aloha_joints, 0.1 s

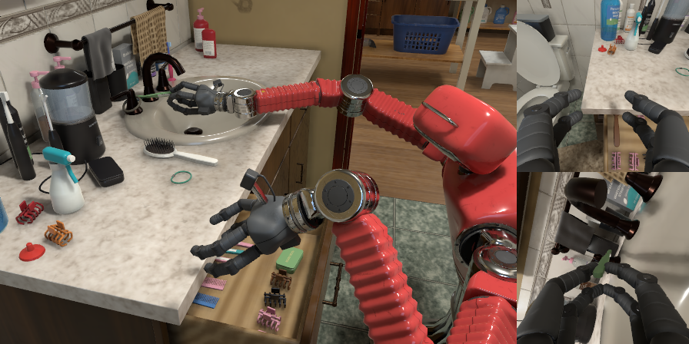R joints 141 20 -120 53 25 -28 -108, 1009 -229 902, 100 -3 -3, -4 -41 -91, 6, tips 19 -13 147, 18 9 145, -18 5 145, -18 -4 145. L joints 118 74 -40 114 -106 88 -56, 629 420 937, 85 0 -53, 0 -100 0, 62, tips 18 39 147, 18 -39 147, -18 -39 147, -18 39 147. Torso joints 50. Camera 413 917 1392, 23 -82 -52, -96 -27 -1
[2.063, 1.295, -0.701, 1.998, -1.842, 1.543, -0.980, 0.49, 0.018, 0.039, 0.147, 0.018, -0.039, 0.147, -0.018, -0.039, 0.147, -0.018, 0.039, 0.147, 2.459, 0.356, -2.096, 0.922, 0.440, -0.485, -1.893, 0.05, 0.019, -0.013, 0.147, 0.018, 0.009, 0.145, -0.018, 0.005, 0.145, -0.018, -0.004, 0.145, 0.050]

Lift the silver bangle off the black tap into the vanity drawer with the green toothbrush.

[2.063, 1.295, -0.701, 1.998, -1.842, 1.544, -0.980, 0.50, 0.018, 0.039, 0.147, 0.018, -0.039, 0.147, -0.018, -0.039, 0.147, -0.018, 0.039, 0.147, 2.479, 0.359, -2.146, 0.931, 0.420, -0.449, -1.969, 0.00, 0.019, 0.021, 0.125, 0.018, -0.031, 0.117, -0.018, -0.033, 0.115, -0.018, 0.035, 0.114, 0.050]
